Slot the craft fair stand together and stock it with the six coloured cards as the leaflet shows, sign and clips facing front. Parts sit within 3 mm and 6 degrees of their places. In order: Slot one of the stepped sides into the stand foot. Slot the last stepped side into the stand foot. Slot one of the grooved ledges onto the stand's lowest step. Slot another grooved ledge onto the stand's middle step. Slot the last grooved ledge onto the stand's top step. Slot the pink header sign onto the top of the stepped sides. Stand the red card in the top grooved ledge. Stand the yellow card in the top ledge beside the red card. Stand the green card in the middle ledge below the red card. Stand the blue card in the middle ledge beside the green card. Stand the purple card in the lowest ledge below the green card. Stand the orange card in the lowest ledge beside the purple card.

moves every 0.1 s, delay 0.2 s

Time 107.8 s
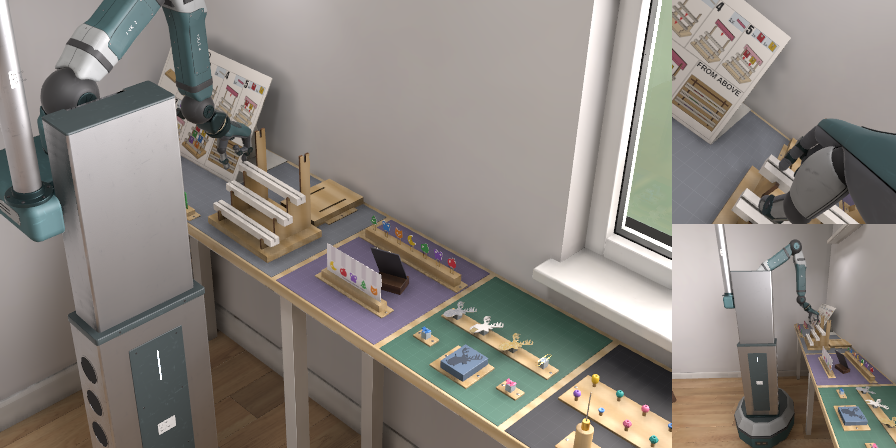C532 R432813818495599511574496567023t516521625i515573626m506543574e409675779

B570500501
B571500500
B570500500
B567500500
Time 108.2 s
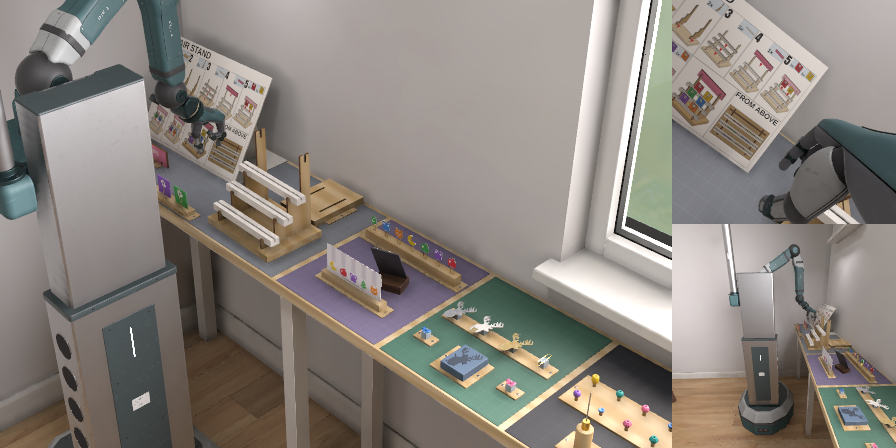C532 R414813839495599511574496567023t516521625i515573626m506543574e391675798

B563500501
B557500500
B549500500
B539500500
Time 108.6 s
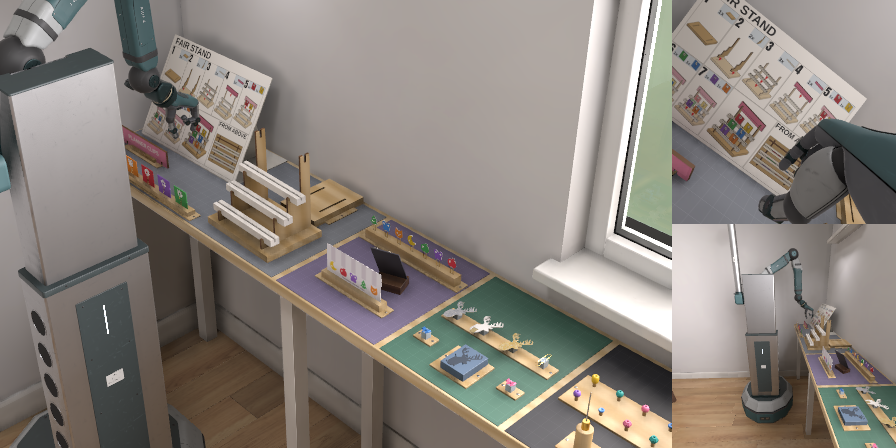C532 R393813861495599511574496567023t516521625i515573626m506543574e368675823

B529500500
B518500500
hold
hold
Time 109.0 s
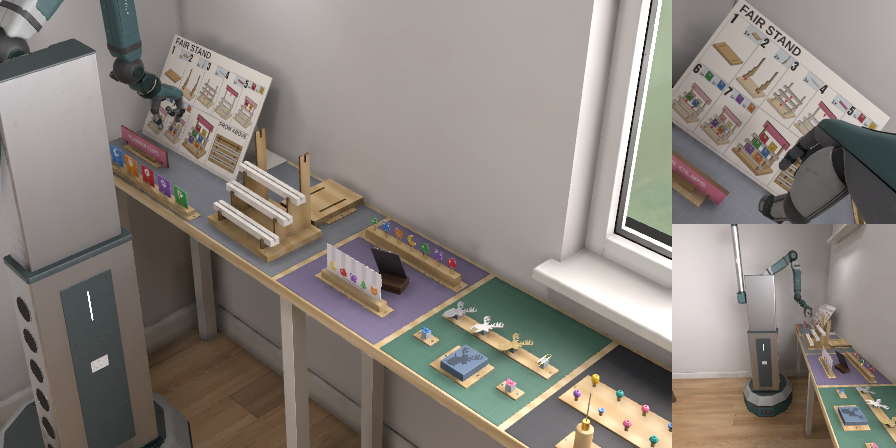C532 R385813870496599511574496567023t516521625i515573626m506543574e361675831

hold
hold
hold
R493506508501500501500t499505500i500494500
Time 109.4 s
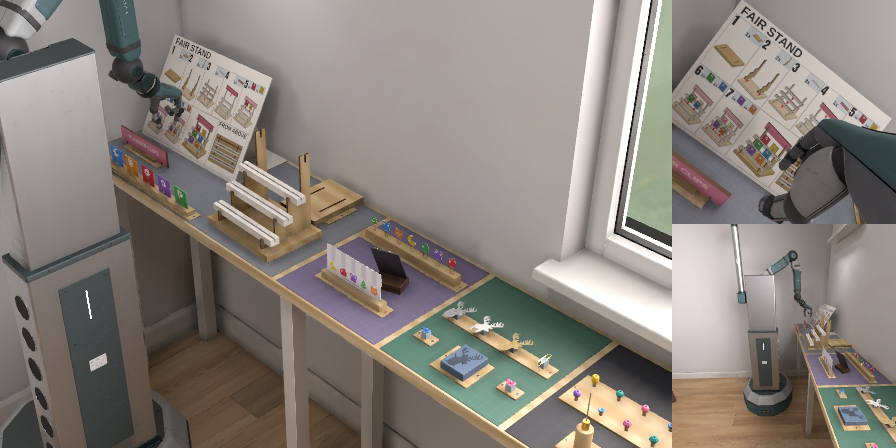C532 R385813870495599511574496567023t516521625i515573626m506543574e360675833

R486513516503499503500
R478520525504499504500t500505500i500494500
R473523530504499505500t501505499i501495499
R470525532504499506500t501513497i502487497m500500497
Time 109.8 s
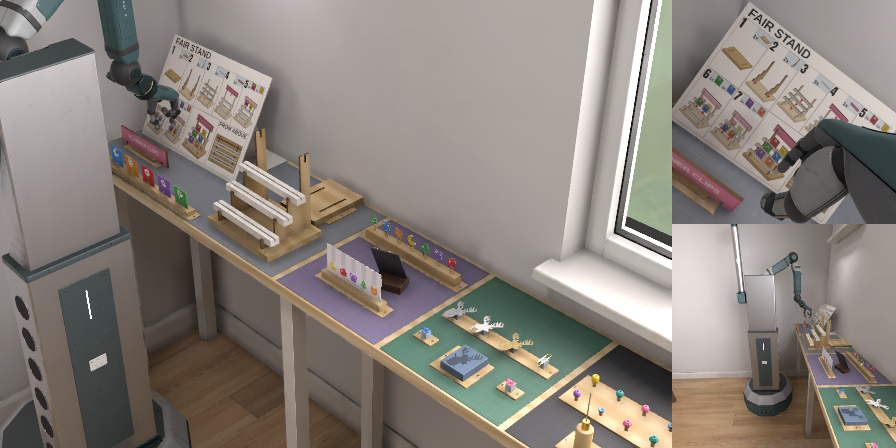C532 R380818876492599514574497567016t515525625i515568626m506543574e358680838

R471525532505499506500t500501500i500499500m499500500
R473523530504499505500i499503501m500500501
R476520526504499505500
R481515519503500504500
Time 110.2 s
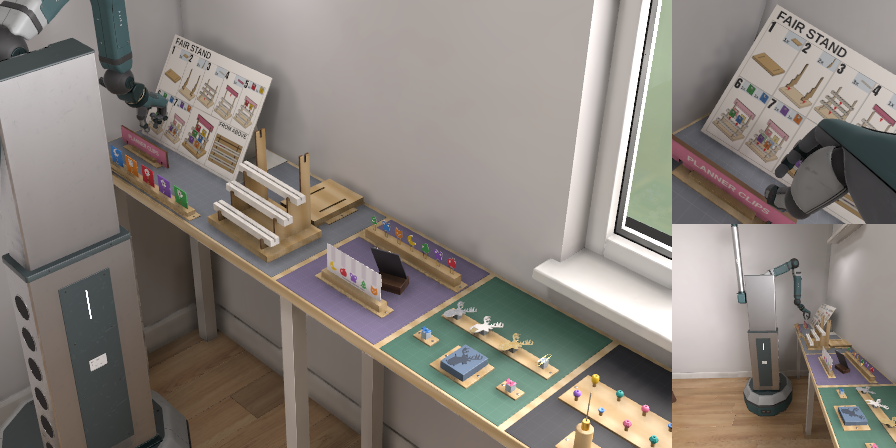C532 R369827888485597519573498568006t516532623i516562625m506543573e354688846

R486511514502500503500
R493506508t500499500
R497502503
hold
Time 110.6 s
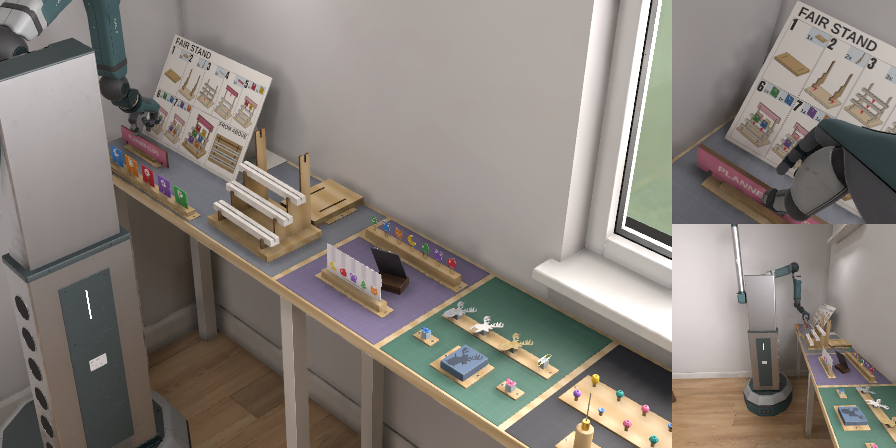C532 R362832895480596521573500569012t515528624i515566626m507543574e350695852

hold
R500508500
R500516501
R500518501
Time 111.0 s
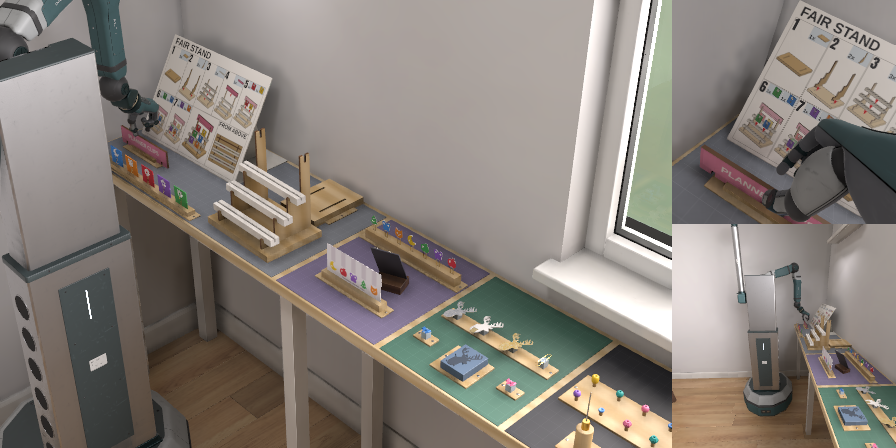C532 R362834896480595522573500569013t515527624i515566626m507543574e350697853

R500514501
R500511499
R500509499
R500505500
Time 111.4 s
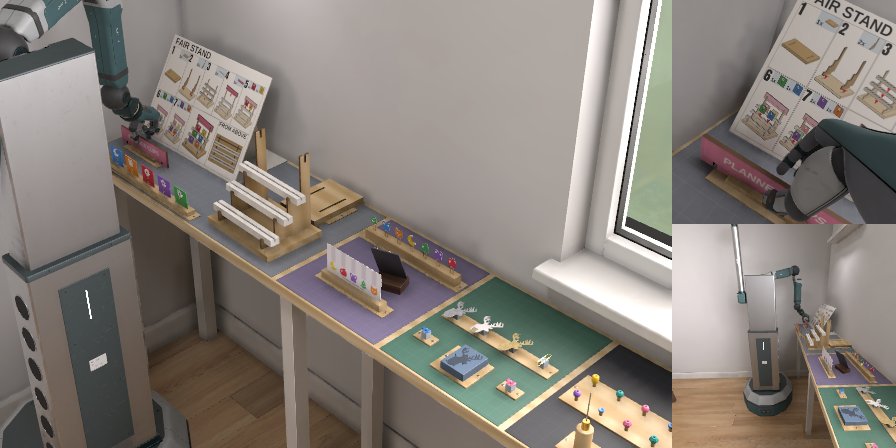C532 R362839896479595522573500569013t515527624i515566626m507543574e350702854

R500502500
hold
hold
Rt500505500i500494500
hold
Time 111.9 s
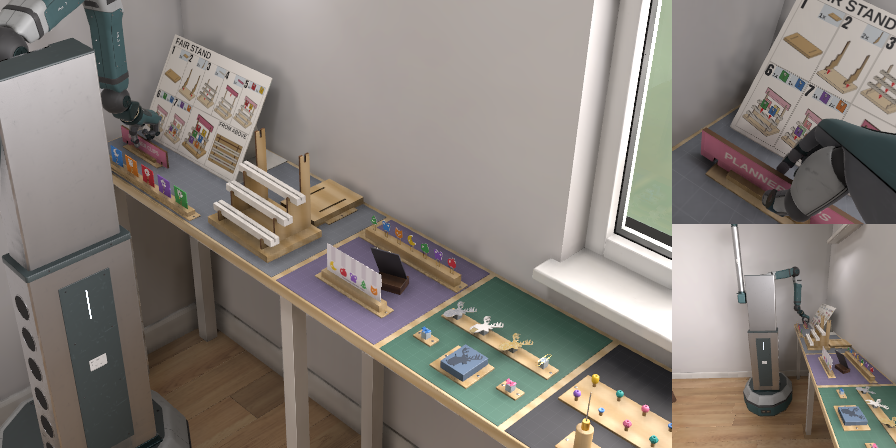C532 R362841896480595522573500569013t515527624i515566626m507543574e351704855

Rt500505500i501494500
Rt500504500i501494500
Rt500504500i501494500
Rt500504500i501494500
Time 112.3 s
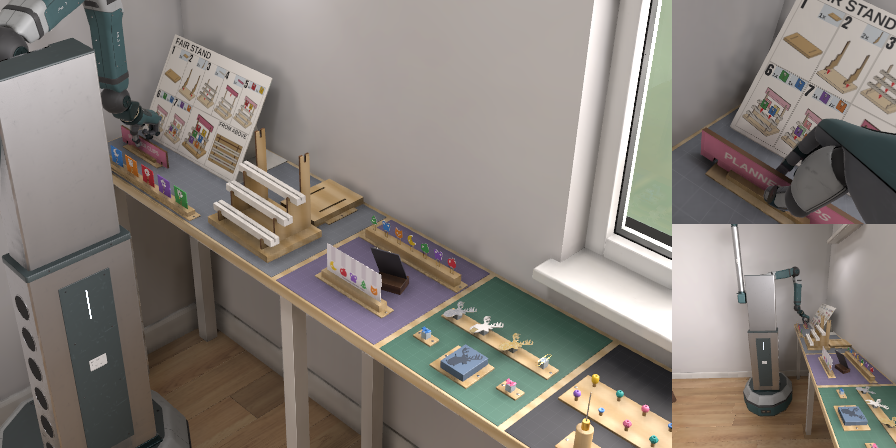C532 R362841896480595522573500569004t515533624i516559626m507543574e351704855

Rt500504500i501494499
Rt500504500
Rt500502499
Rt501506498i501493498m500500497
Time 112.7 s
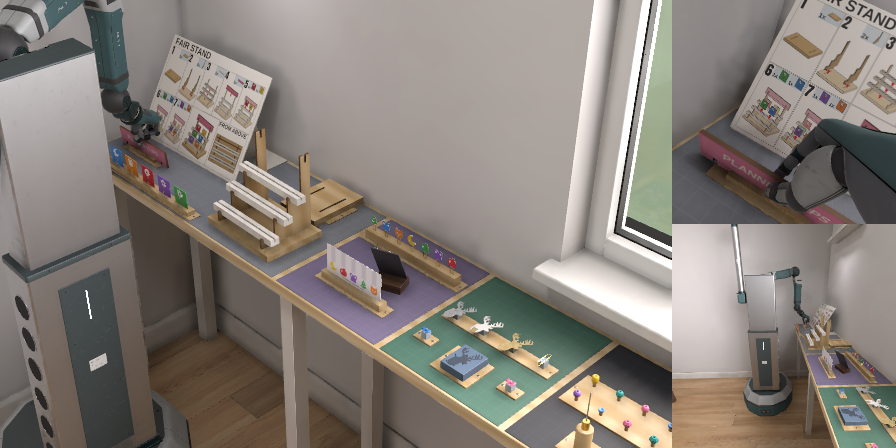C532 R362841896480595522573500569000t515536625i517554626m507543574e351704855

Rt501508497i501491497
Rm500500497
R500499500i501491497m500500497
R500495500t500508498m500500497
R500489500m500500497
R500483500
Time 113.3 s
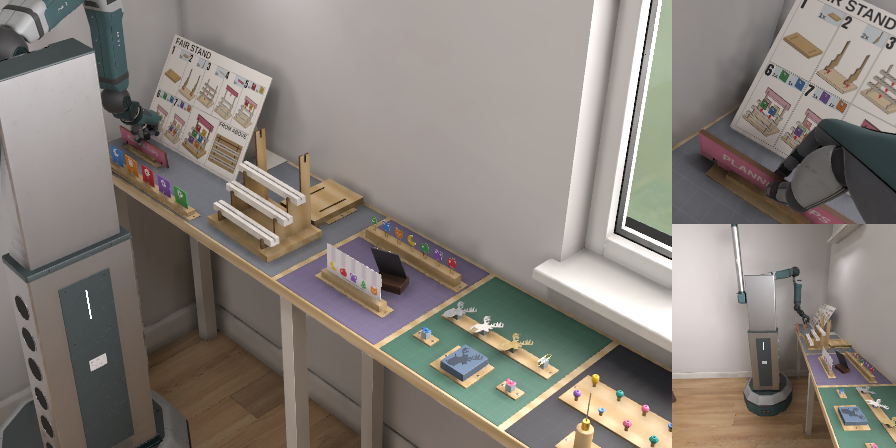C532 R362841896480595522573500569000t515537624i516553626m507543571e351704855

R500478501m500500497
R503471505
R506464509
R508457513t502508497m500500497
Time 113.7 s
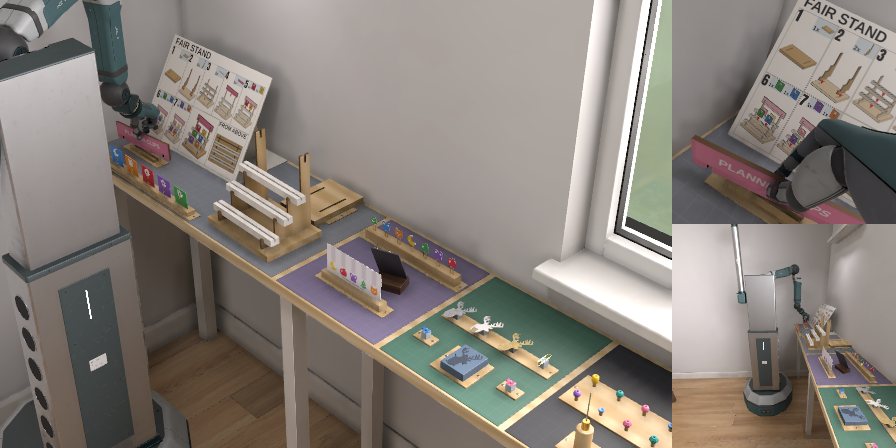C532 R362835896480595522573500569000t515537624i516553626m507544568e350698853

R509452514
R509450515500501500500
R510450515m500501499
R510451515
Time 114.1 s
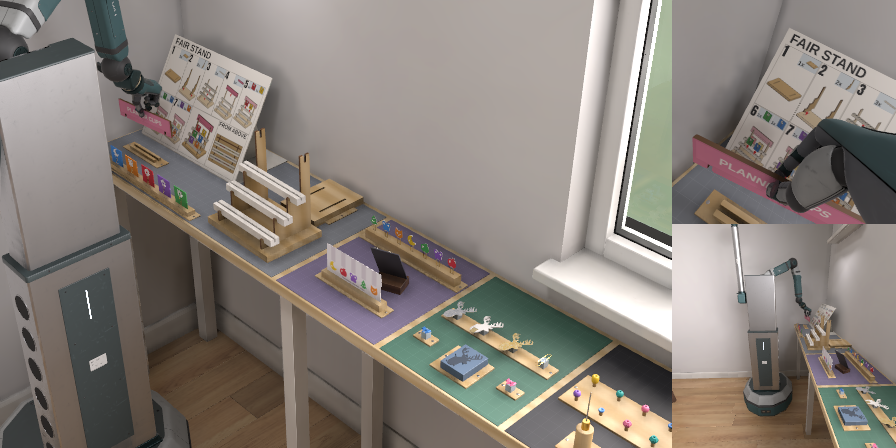C532 R365816901480596522573500568000t515537624i516553626m507544564e347680845

R510452514
R508456513
R507460512
R506468510
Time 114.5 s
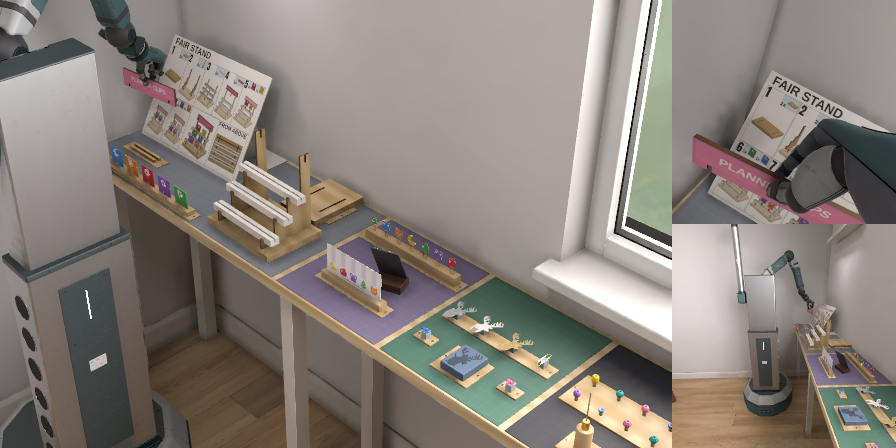C532 R369798906480595522574500568000t515537624i516553626m507545563e344670838

R505476508
R503487504
hold
R500499500
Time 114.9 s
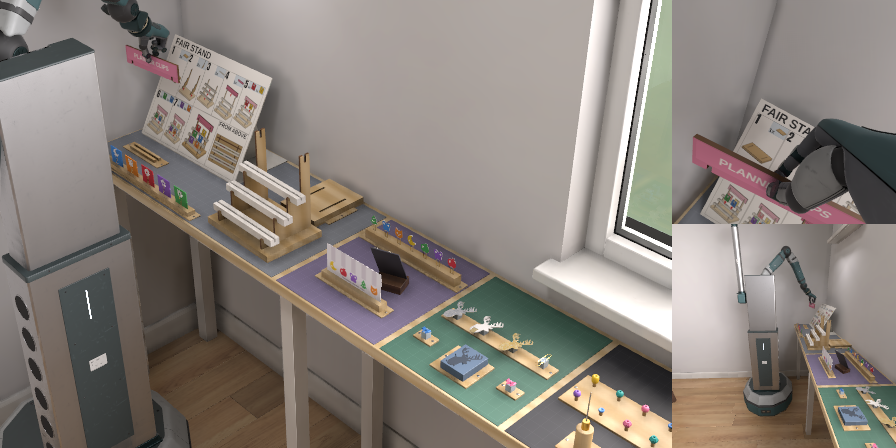C532 R371785911480596522574500568000t515537624i516553626m507545563e341663832

hold
hold
B496500500
B488500500
B478500500
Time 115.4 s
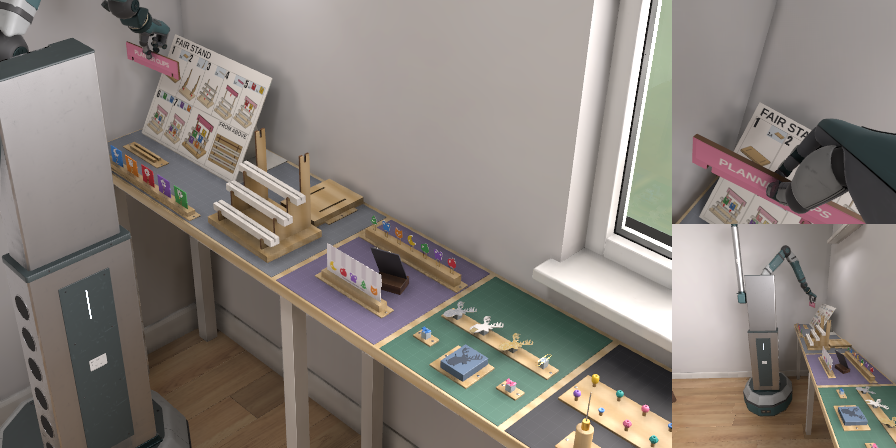C532 R372783911480596522574500568000t515537624i516553626m507545563e341662831

B470500500
B462500500
B454500501
B447500501
